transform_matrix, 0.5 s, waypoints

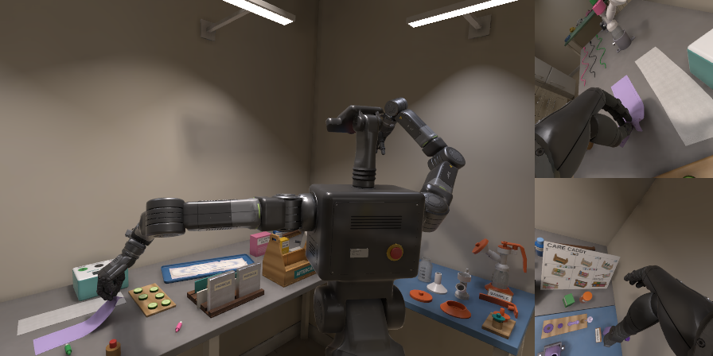R 481 -292 563, 0 0 -100, 100 0 0, 96, tips 15 -12 123, 21 106 124, 4 106 125, -13 107 122, -28 104 102. L 148 764 80, 0 0 -100, 59 -81 0, 0, tips 16 -42 122, 23 -55 124, 6 -54 124, -10 -43 56, -22 -42 51. Base. Camera -797 386 597, 98 -13 -13, -13 -99 3
right matrix: 0.000 1.000 -0.002 0.481 1.000 0.000 0.002 -0.292 0.002 -0.002 -1.000 0.563; gripper: 0.096; thumb: 0.015 -0.012 0.123; index: 0.021 0.106 0.124; middle: 0.004 0.106 0.125; ring: -0.013 0.107 0.122; little: -0.028 0.104 0.102
left matrix: 0.810 0.586 0.003 0.148 0.586 -0.810 -0.001 0.764 0.001 0.002 -1.000 0.080; gripper: 0.000; thumb: 0.016 -0.042 0.122; index: 0.023 -0.055 0.124; middle: 0.006 -0.054 0.124; ring: -0.010 -0.043 0.056; little: -0.022 -0.042 0.051
base: 0.000 0.000 0.000

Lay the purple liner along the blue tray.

right matrix: 0.000 1.000 -0.003 0.480 1.000 0.000 0.003 -0.292 0.003 -0.003 -1.000 0.563
left matrix: 0.815 0.579 0.006 0.139 0.579 -0.815 -0.002 0.781 0.004 0.005 -1.000 0.257; thumb: 0.016 -0.045 0.121; index: 0.023 -0.054 0.125; middle: 0.006 -0.053 0.123; little: -0.021 -0.041 0.051
